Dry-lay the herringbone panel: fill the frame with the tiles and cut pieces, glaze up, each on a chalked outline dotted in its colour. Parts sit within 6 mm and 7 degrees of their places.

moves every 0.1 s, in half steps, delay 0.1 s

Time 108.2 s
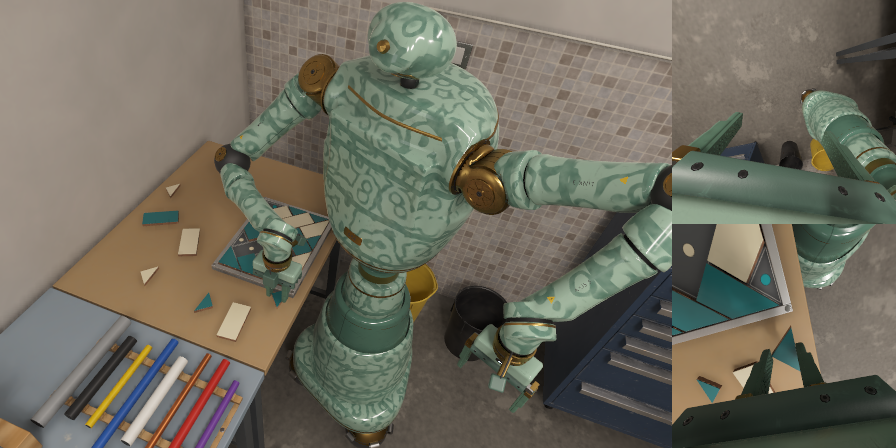C545 R483738426501600498593498463033e445681489 L589705351499600500431499572110e626588363

R526504586
R520512563501496499500
R512520542
R507516521
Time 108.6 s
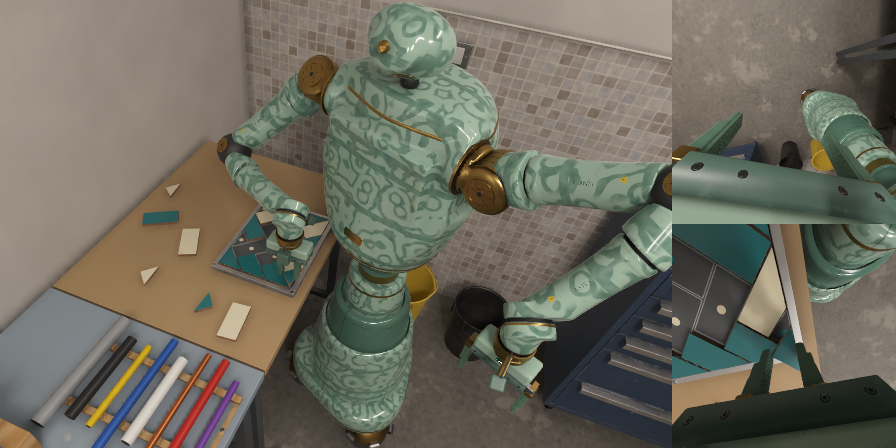C545 R488739443501600499594499466033e444682502 L589705351499600500431499572110e626588363

hold
hold
hold
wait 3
R500500500501500504500
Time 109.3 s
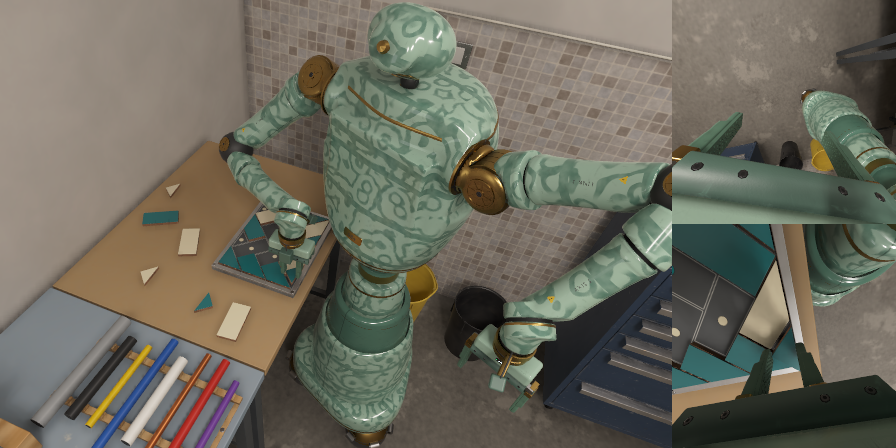C545 R489741446502600499594498467033e445683504 L589705351499600500431499572110e626588363

R499500501503500508500
R499498501504500513500
R497498500504500513500
R499498499504500513500
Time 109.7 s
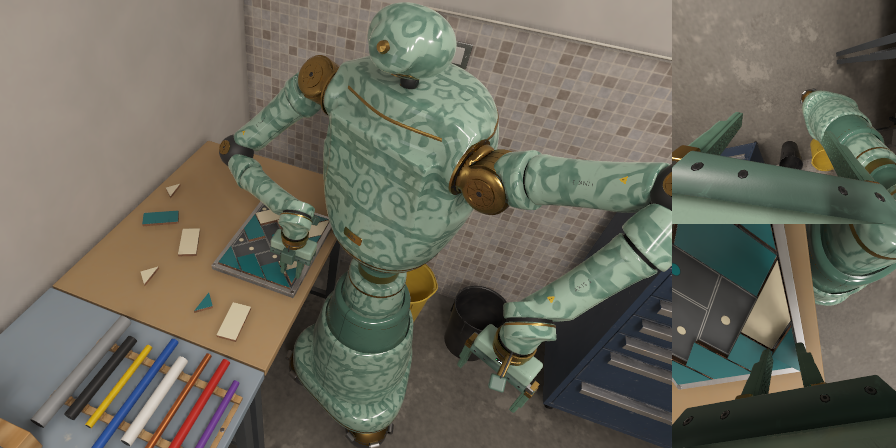C545 R489741446495600502594505467033e445684502 L589705351499600500431499572110e626588363

R499500499503500508500
R500502500501500504500
R500506503
R500514503
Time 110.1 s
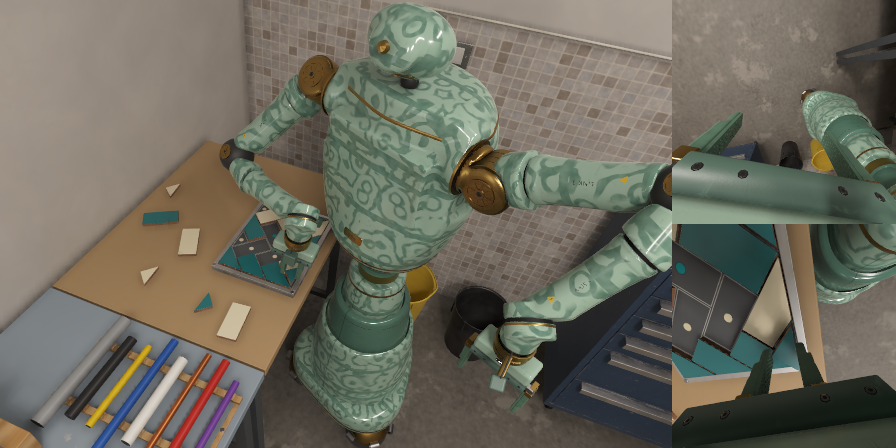C545 R489741445490599504594510467033e446684498 L589705351499600500431499572110e626588363

R499520501
R500516500
R500506500499500501510
R500502500499500501506
